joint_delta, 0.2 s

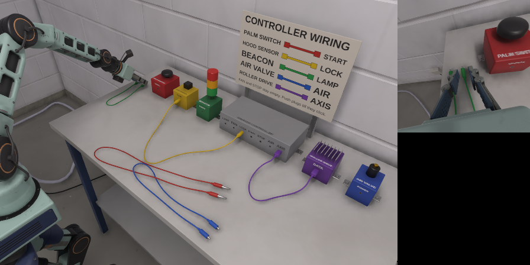R joints -46 56 -27 81 6 6 24, 736 313 36, 70 10 -70, 14 -99 0, 29. Torso joints 330. Base. Camera 2 -702 755, 57 50 -65, 66 -75 0

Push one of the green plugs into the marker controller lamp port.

R503509503500501490500500
